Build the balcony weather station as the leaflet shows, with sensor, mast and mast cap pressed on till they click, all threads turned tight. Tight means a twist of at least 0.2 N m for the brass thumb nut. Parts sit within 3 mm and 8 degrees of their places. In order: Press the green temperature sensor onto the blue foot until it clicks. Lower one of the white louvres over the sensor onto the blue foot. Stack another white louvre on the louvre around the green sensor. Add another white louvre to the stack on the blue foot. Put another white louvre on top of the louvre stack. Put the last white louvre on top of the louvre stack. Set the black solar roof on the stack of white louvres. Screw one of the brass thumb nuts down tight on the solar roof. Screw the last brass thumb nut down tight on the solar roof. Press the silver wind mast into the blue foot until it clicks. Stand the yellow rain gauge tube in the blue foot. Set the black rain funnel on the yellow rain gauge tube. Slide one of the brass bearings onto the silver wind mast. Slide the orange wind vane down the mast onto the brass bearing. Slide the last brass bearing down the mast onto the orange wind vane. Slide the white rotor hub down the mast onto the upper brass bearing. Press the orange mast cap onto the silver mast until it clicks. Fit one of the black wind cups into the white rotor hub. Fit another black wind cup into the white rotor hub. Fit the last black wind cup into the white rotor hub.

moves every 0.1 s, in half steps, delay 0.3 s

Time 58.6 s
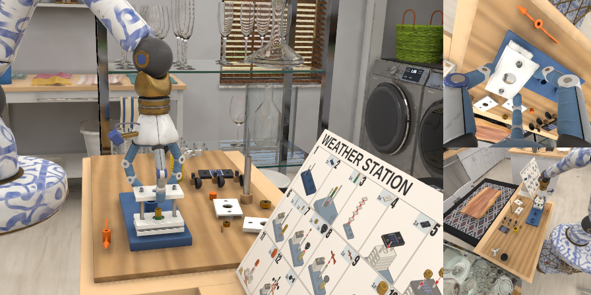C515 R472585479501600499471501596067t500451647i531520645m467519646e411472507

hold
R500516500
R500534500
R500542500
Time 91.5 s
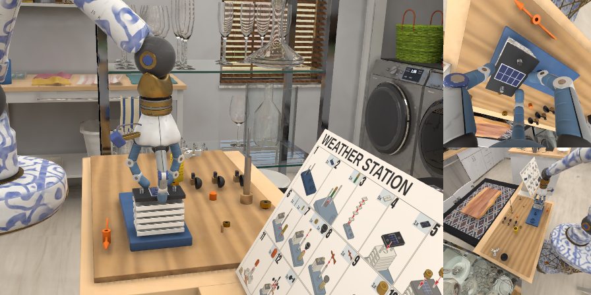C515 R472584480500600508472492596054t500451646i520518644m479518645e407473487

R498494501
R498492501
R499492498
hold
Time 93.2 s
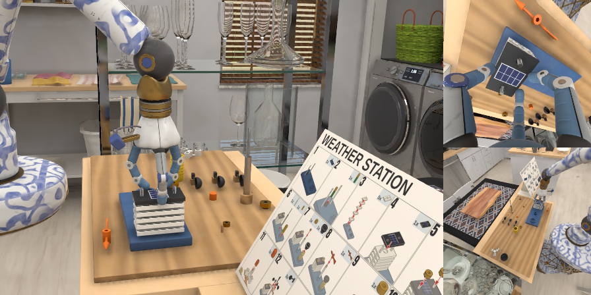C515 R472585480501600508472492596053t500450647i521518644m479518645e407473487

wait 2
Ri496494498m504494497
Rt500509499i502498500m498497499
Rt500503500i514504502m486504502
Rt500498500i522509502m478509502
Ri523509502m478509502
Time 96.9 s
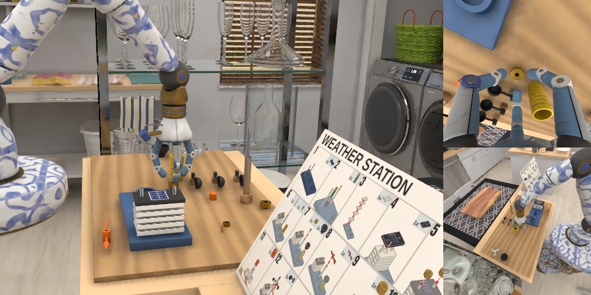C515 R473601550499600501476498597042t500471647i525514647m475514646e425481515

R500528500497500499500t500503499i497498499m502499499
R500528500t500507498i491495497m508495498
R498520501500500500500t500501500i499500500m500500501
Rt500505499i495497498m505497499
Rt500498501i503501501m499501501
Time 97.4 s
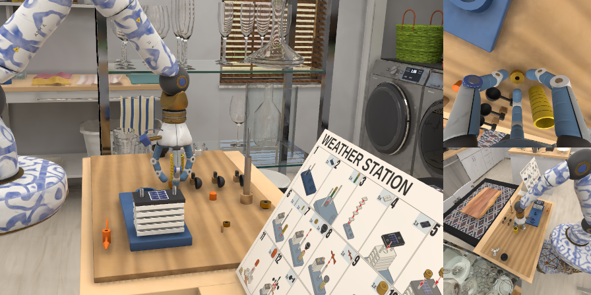C515 R473605550499600500476500597036t500474646i522513646m476514646e426483516

R500500500i502501501
Rt500503501i499499502m503499501
hold
Rt500505500i496498500m504497500
Rt500506500i495497500m504497500
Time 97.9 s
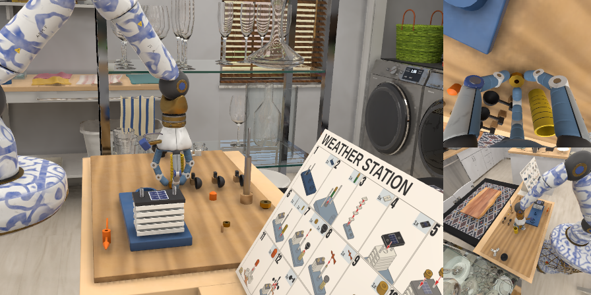C515 R473607550499600501476499597032t500476646i520512646m479512646e428484517

Rt500501500i499499500m504497500
Rm502499500
Rt500506497i492495496m506496497
Rt500511495i487493493m511494494
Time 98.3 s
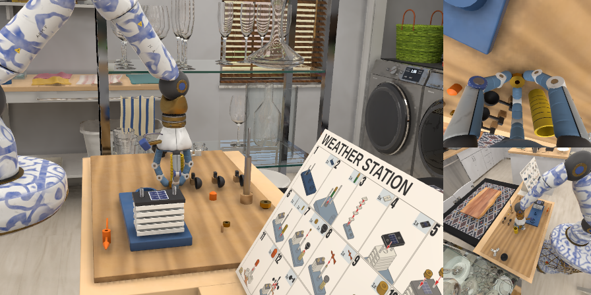C515 R473607550499600501476499597024t500481647i518510647m483510647e428484517

Rt500512495i486492493m511493494
hold
Rt500510496i488493494
Rm511493494
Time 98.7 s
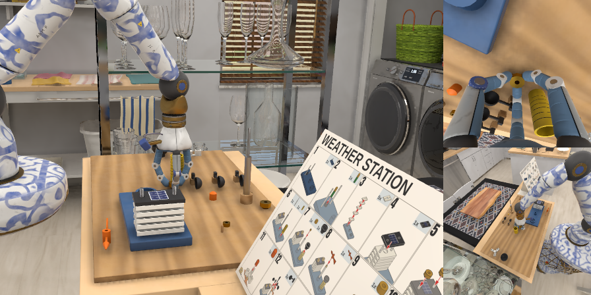C515 R473607550499600501476499597021t500482647i517510647m484509647e428484517

hold
R499490498
R501474497
R501454480500494500500
R505436451500486500500
R507428422500478500500
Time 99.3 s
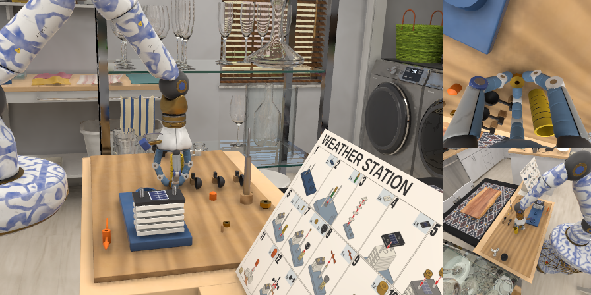C515 R472606550499600501476499597021t500482647i516510647m484509647e427484517

R509430404498472501500t500511495i487491493m513493493
R509436397498468501500t500513494i485491492m515492491
R512440390498466501500t500514494i483490491m516491491
R511444386499466503500
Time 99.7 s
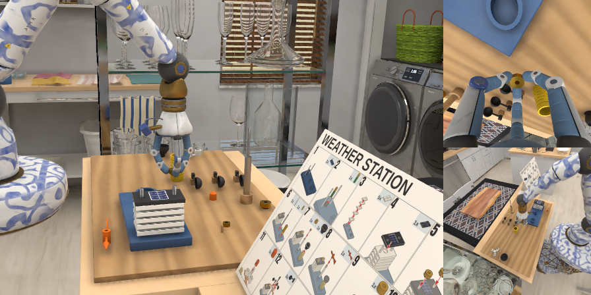C515 R474594540500600501467499594021t500482647i516510647m484509647e420477509

R510448384499466503500m515490491
R510454384498466501500
R512458383498464501500
R513468384498466501500
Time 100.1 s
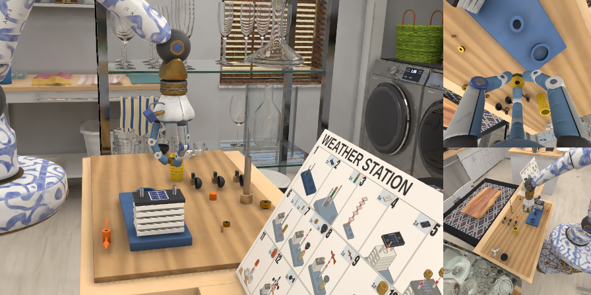C515 R476581517500600501445499583020t500482647i517509647m485509646e410472499

R511480393500468500500
R508496417500474500500
R505514448497484499500
R503524473497492499500
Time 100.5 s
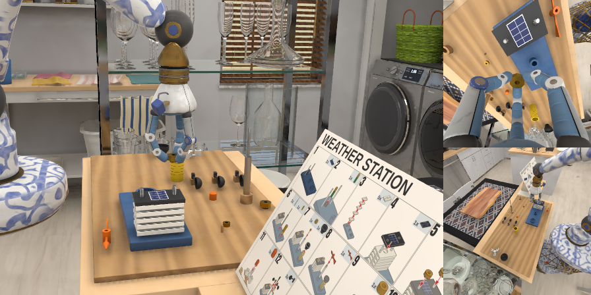C515 R479572492499600501425499566020t500482647i517509647m485509646e406472491

R502520492t500512494i485491492m513491492
R499514498t500510495i488493494m510493494
R500506500
hold
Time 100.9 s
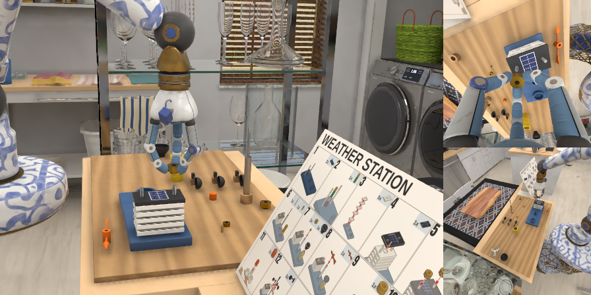C515 R481573479500600501417499555020t500482647i517509647m485509646e408474486

R500500500t500510496
hold
hold
hold
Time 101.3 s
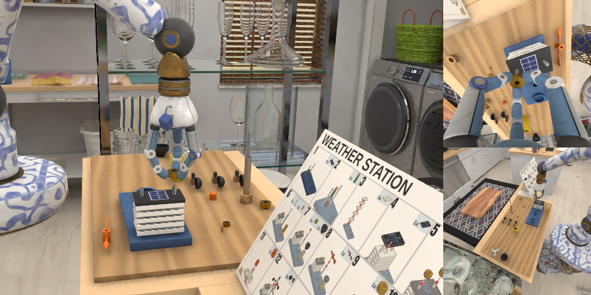C515 R480575478500600501417499555021t500482646i516510647m484509646e409474486

R501508502
R503514501500498500500
R503516501
R500516500
R500514500
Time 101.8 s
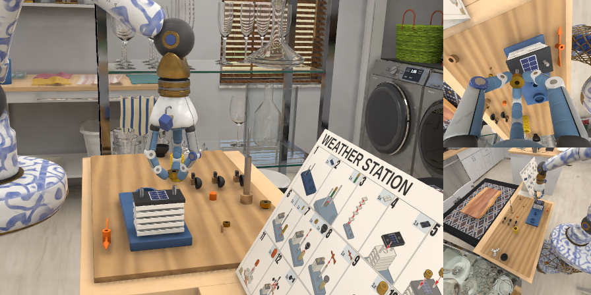C515 R480576478500600501417499555021t500482647i516510647m484509646e409474485

R500510500
R500506500
hold
hold
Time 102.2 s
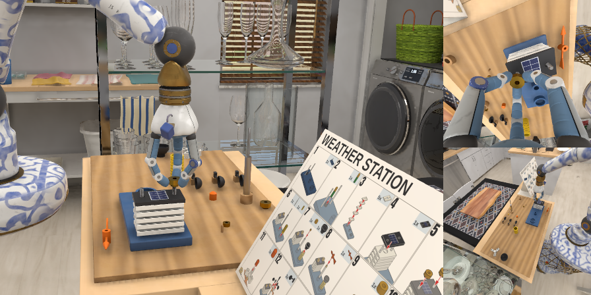C515 R481580478500600501416499555021t500482647i516510647m484509646e411475485

R500500500
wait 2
R500506500
R500512500
R500512500
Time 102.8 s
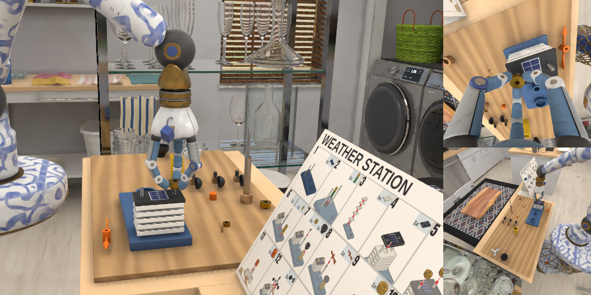C515 R481581478500600501416499555021t500482647i516510647m484509646e411476484

R500508500
R500504500
Rt500511495i487491493m513492493
Rt500512494i486490492m515491492
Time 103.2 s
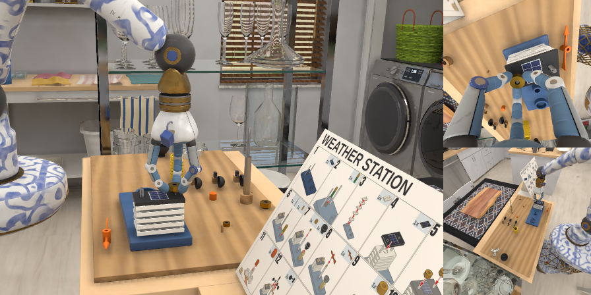C515 R481583478500600501416499555021t500482647i516510647m484509646e412476484

Rt500513493i484489491m516490491
R500502500500508500500
R500502500500550500500t500513494i484490491
R501502502500594500500
R501502502500616500500
R501502502502622499500
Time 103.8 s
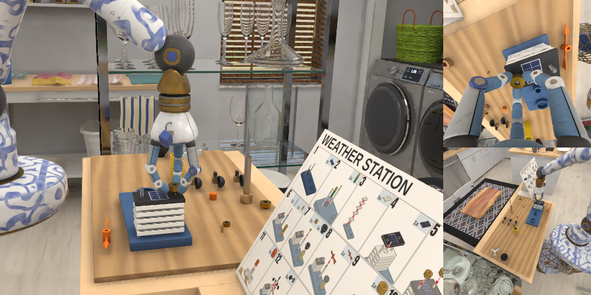C515 R481583478500600501420499560020t500483646i517509646m485509646e412476484

R501502502502620499500
R501502502500620500500
R501502502500620500500i483492492m514489492
R501502502500622500500
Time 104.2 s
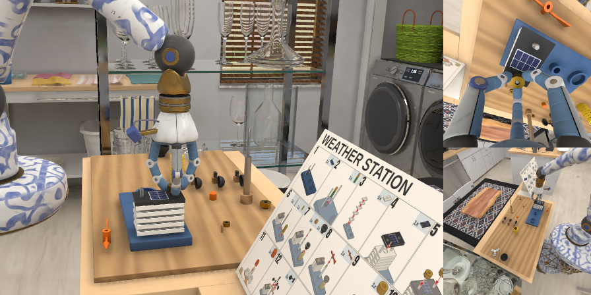C515 R481583478500600501493499600020t500482646i517509646m485509646e413476489

R501502502500620500500
R501502502500622500500
R501500502500622500500
R501502502500622500500
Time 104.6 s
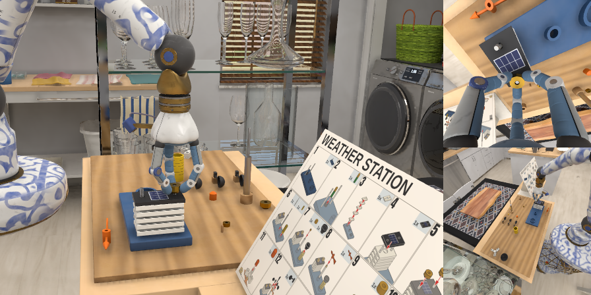C515 R481583478499600501573500568020t500482646i517509646m485509646e414475493

R501502502500618500500
R501502502500618500500
R501502502500620500500
R501502502500620500500
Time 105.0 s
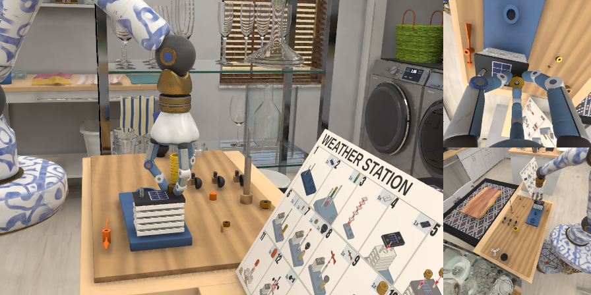C515 R481583478499600501599501485020t500482646i516509646m484509646e416475498

R499502503500620500500
R499502503500618500500
R499502503500618500500
R499502503500618500500
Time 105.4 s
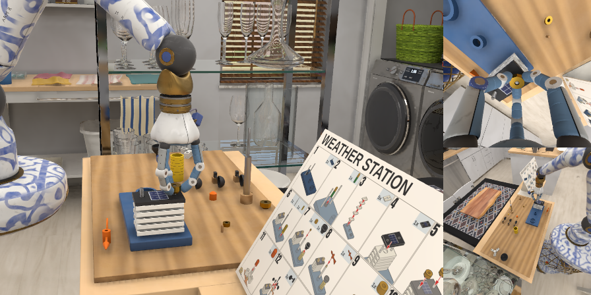C515 R481583478499600501550502413020t500482646i516509646m484509646e417476503

R499502503500620500500
R499502503501620502500
R499502506499618503500
R499502506499620503500i483491491m516489491
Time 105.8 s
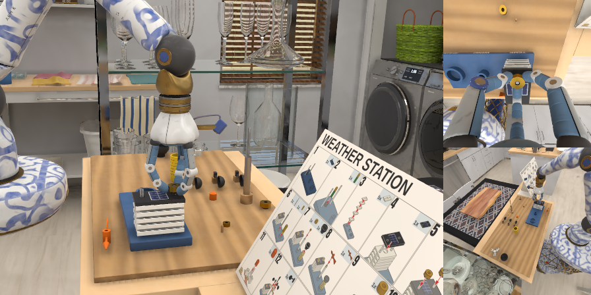C515 R481583478500600501463501407020t500483646i516510647m484509646e419477508

R499502506501620502500
R498502504500612500500
R499502506498568501500
R499502506501524502500
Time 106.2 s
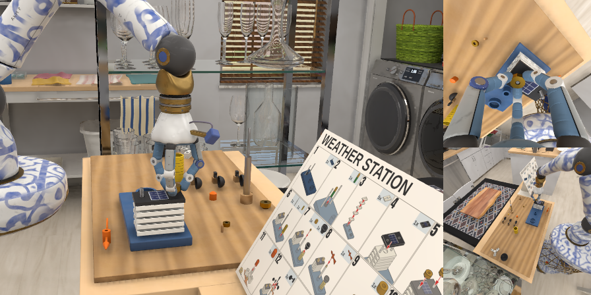C515 R481583478499600502404500471020t500483646i517510647m485510646e421478514

R499502503501504502500
Rm513488492
hold
Rt500510496i486494494m510491494
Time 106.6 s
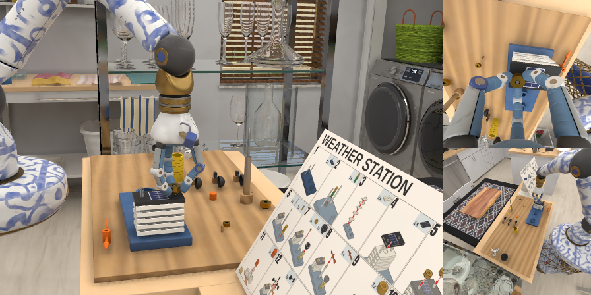C515 R481583478500600502401499513020t500482646i517509647m486510646e422480518

R499502506500494500500t500503499i495498498m504497498
R499502506502488499500t500499500i501500500m500501500
R499502503503470501500t500499500i501501500m499501500
R499502503501448502500t500499500i501501500m498501500
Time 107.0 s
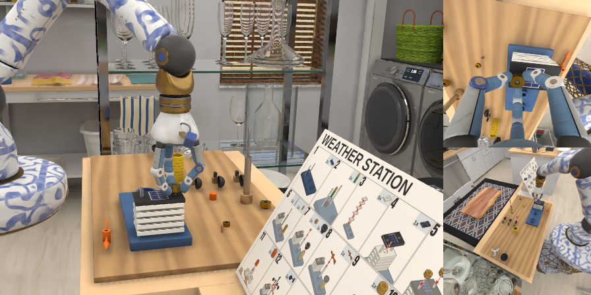C515 R481583478499600501401499513021t500482647i517509647m486509646e422480518

R499502503500420500500t500498500i501501500m498501500
R500500500501396497500t500495499i503502499m495503500
R501498497501386497500m495502500
R499498498500384500500
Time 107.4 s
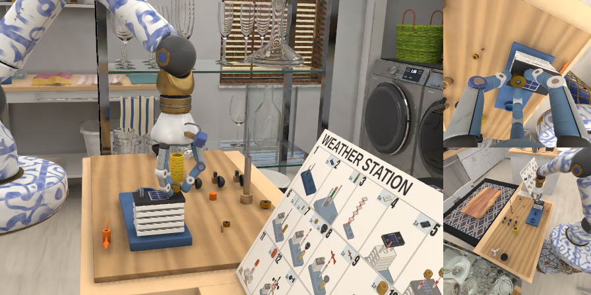C515 R481584479499600501401499484026t500480647i520511648m484510646e422479516

R500498500500386500500t500499500i500501500
R502500499502386499500i499500500m499500500
R501500497502386499500
R499498498501386497500
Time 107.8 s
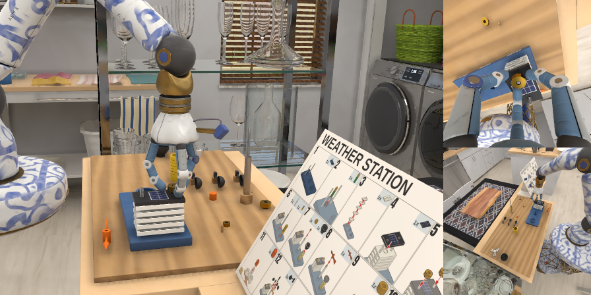C515 R481583479499600501446500416034t500475646i523513647m479512646e420477511

R500498500499386498500
R500500500500386500500
R502500499500386500500
R500500500500386500500
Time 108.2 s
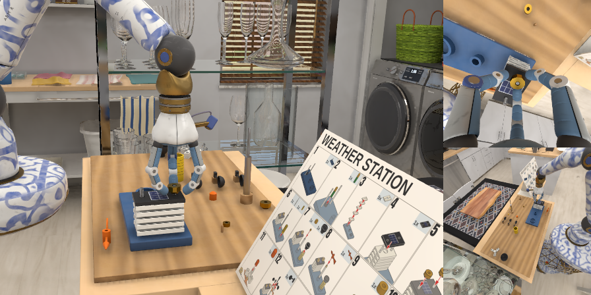C515 R481583479500600501529501404034t500475646i522513647m479512646e418476505

R500500500500386500500
R500500500500384500500
R499500498500386500500
R499498498500386500500
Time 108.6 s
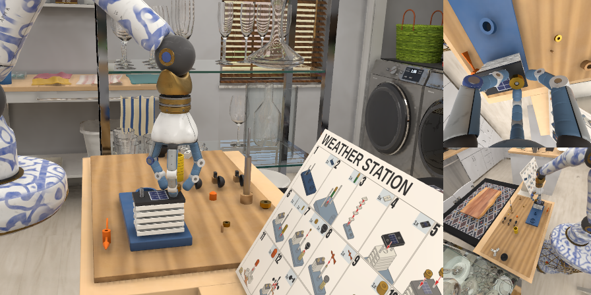C515 R481583479499600501591501459034t500475646i522513647m479512646e416475501

R500498500500386500500
R500500500501386502500
R500500500501384502500e494502470
R502500499500386500500
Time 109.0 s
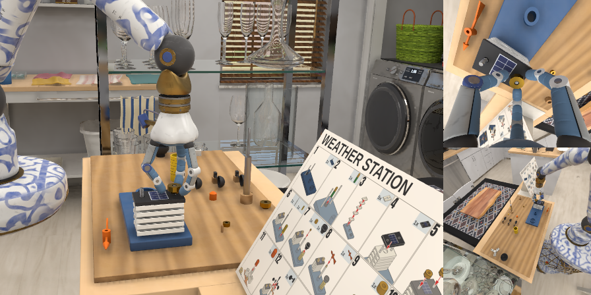C515 R481583479500600501591500542034t500475646i522513647m479512646e415475496

R500500500502386499500
R500500500500386500500
R500500500500386500500
R499500498500384500500t500502500i498498500m502499500
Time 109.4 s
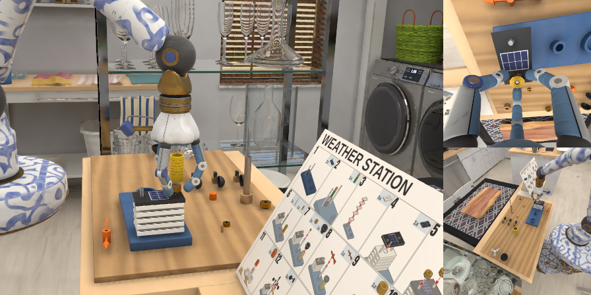C515 R481583478499600501527499596034t500475646i522513647m479512646e414476491

R499500498500386500500t500504500i496497500m504498500
R500500500500394500500t500504500i496497500
R500500500502434499500t500504500i495498500m504498500
R500500500502478499500t500504500i495498500m504498500
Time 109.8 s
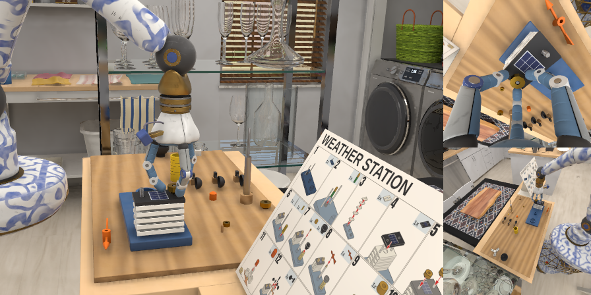C515 R481583478499600501444498583032t500476646i521512647m480512646e413476486

Rt500504500i495497500m501499500
Rt500501500i498499499m501499499
R500500500500508500500t500505497i492495495m507496496
R498500501500550500500t500509496i487493493m513493494
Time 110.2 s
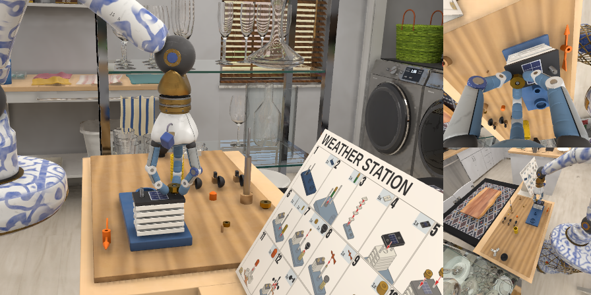C515 R481583478499600502416499554023t500481647i517510647m483510647e412477483

R498500501500594500500m512493494
R501498502500616500500t500509496
R501498502500620500500t500510495i485494492m513492493
R501498502500620500500t500511494i483493491m514491492
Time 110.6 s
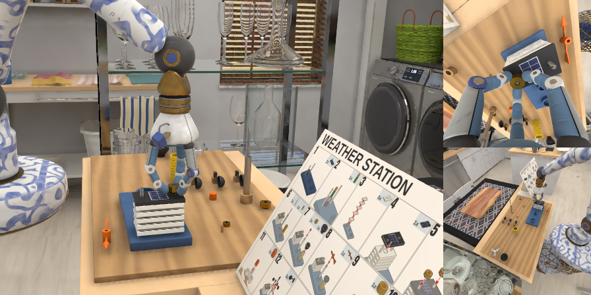C515 R481583478500600502432498574021t500481646i516508646m484510646e412476484

R501498502500620500500t500512494m515491492
R501498502500620500500
R501498502500618500500m514491492
R501498502501620502500
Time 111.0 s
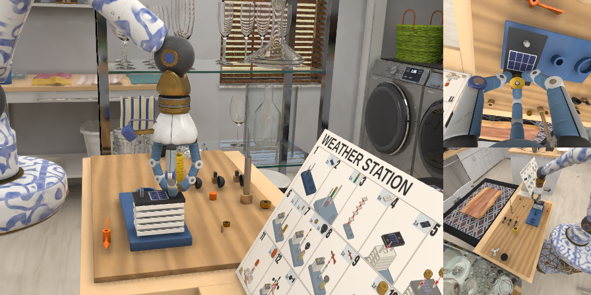C515 R481584478500600502516498599020t500481646i516508646m485509646e413476489

R501498502501618502500
R501498502500620500500
R500498500500620500500
R500498500500620500500
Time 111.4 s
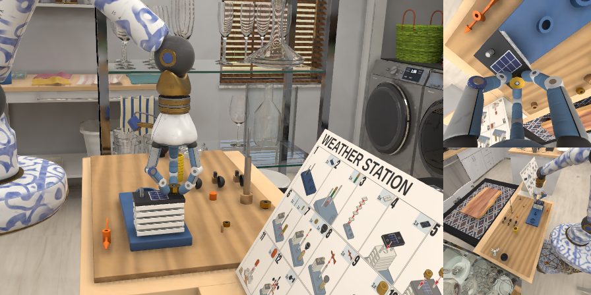C515 R481584478499600502587500550020t500481646i516508646m484509646e414475494

R502498499498620501500
R501498502500620500500i483495491
R500498500500620500500
R500498500501618502500
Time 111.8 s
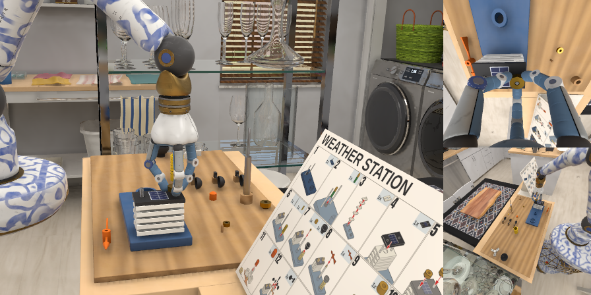C515 R481584478500600501593501463020t500481646i516508646m484509646e416475499

R500498500501620502500
R500498500500620500500
R498498501498620501500
R498498501498620501500
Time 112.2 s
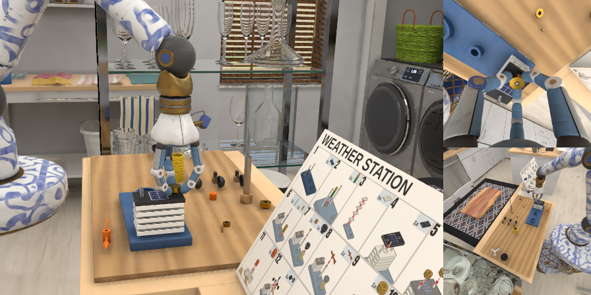C515 R481584478499600502529502404020t500482646i515509646m484509646e418476503

R498498501498618501500
R498498501500620500500
R498498501501618502500
R498498501501620502500
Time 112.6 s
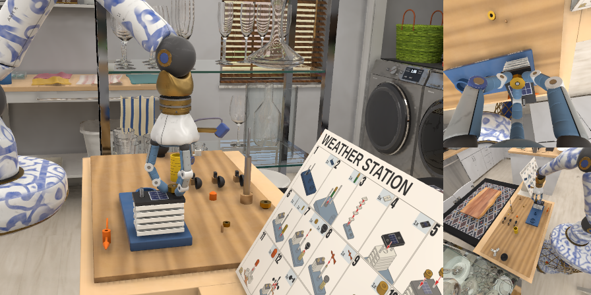C515 R481584478499600501443501418020t500482646i516509646m484509646e419477509

R498498504499612503500
R498498504498570501500
R498498504500524500500
hold
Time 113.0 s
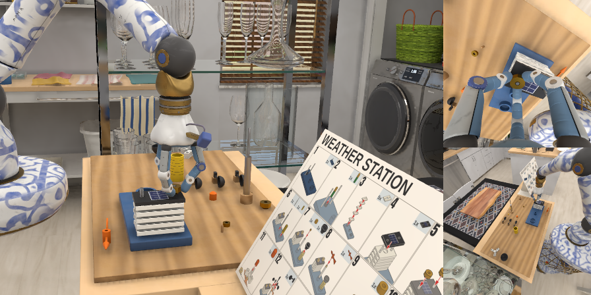C515 R481584478499600502400500492020t500482646i516509646m484509646e421479514

hold
R498498504500494500500t500506497i491497496m507495496
R498498504500488500500t500499500i499500500m501500500
R499498503500470500500i501500500m499501500
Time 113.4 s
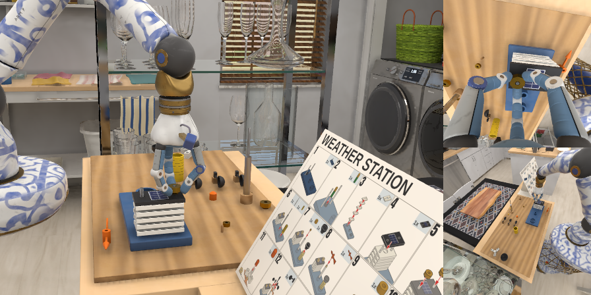C515 R481584478500600502401499513020t500482646i516509646m485509646e422480517

R499498503500448500500t500499500i501501500m499501500
R500500500500420500500t500498500i501501500m498502500
R499500498500396500500t500497500i501500499m497502500
R499500498500386500500i502500499
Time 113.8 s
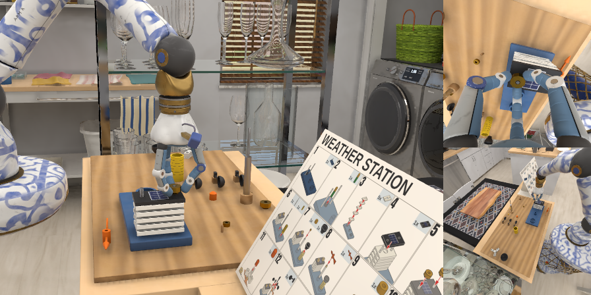C515 R481584479500600502400500497024t500480646i519510647m484509646e422479516

R500498500502386499500m498501500
R500498500502386499500t500499500i502501500m498501500
R501500497501388497500t500498500
R501500497501386497500m498501500
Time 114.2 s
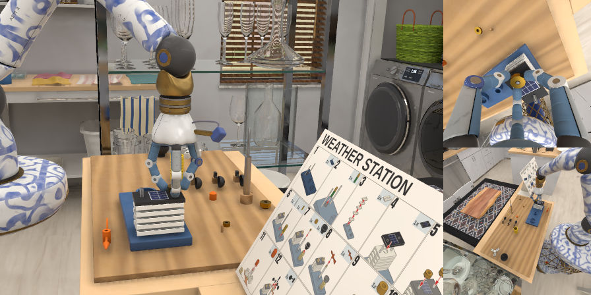C515 R481584479499600501430500429029t500478646i520511646m481511646e420478512

R500498500500386500500
R500500500500386500500
R500500500500384500500
R499500498500386500500i500501500
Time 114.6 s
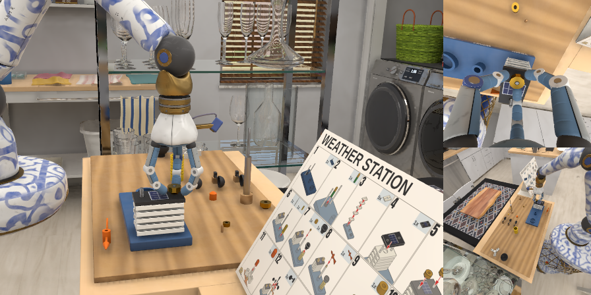C515 R481584478500600501507501400033t500476646i521512646m479512646e418476506

R500498500502388499500
R500498500502386499500t500500501
R502500499500386500500
R500500500500386500500
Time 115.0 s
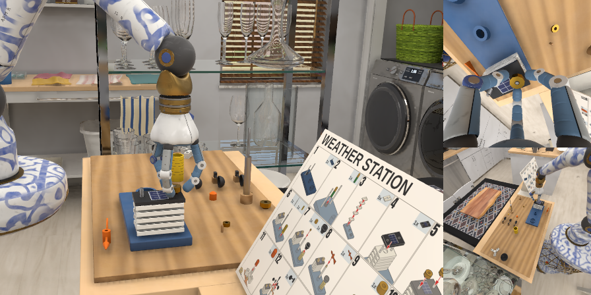C515 R481584478499600501581501441033t500475646i521512646m479513646e417476501

R500500500500386500500
R499500498500386500500
R500500500500386500500
R500500500500386500500
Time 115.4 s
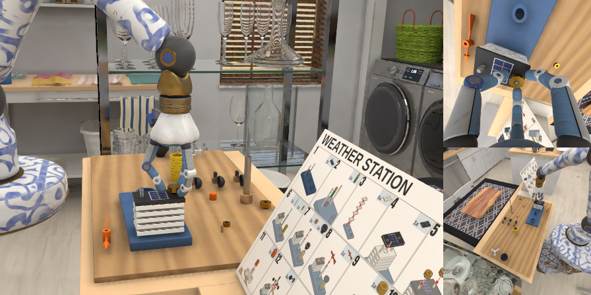C515 R481583478499600501598500522034t500475647i521513646m479513646e415475497

R500500500500384500500
R500500500500388500500
R500500500500386500500
R500500500502386499500e491504470
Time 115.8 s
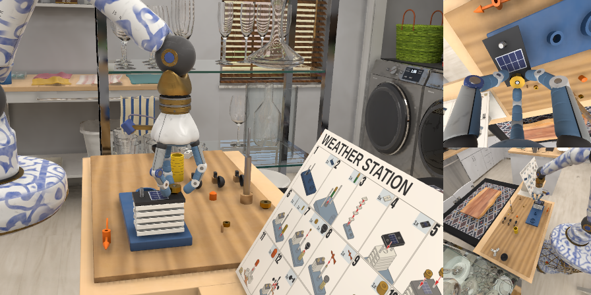C515 R481584478499600501547499588034t500475647i521513646m479513646e414475493

R499500498502384499500t500504500i498499501m501499501
R499500498500384500500t500506500i496497501m503498501
R500500500500394500500t500506500i496497500
R500500500500434500500t500506500i495496500m505497500
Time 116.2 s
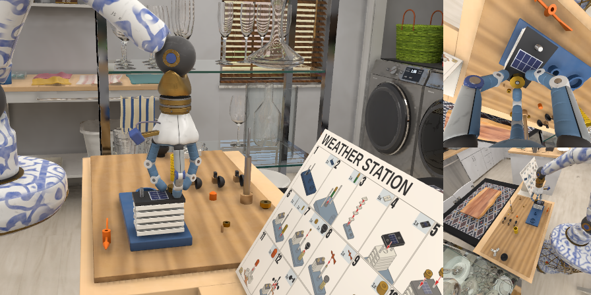C515 R481584478499600502464498593033t500476647i521513646m479513646e413476487

R499500498500476500500t500506500i494497500m505497500
Rt500502499i498499499m502499499
R500500500t500506497i493495496m508496496
R500500500500510500500t500511494i487492492m514493492
